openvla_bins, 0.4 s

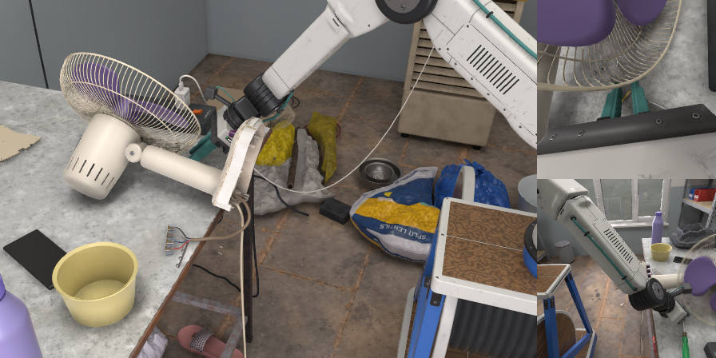R -168 -56 1398, -74 58 35, -8 -58 81, 16. Camera 796, 1 -81 -58

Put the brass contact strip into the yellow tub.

127 131 130 128 128 128 30
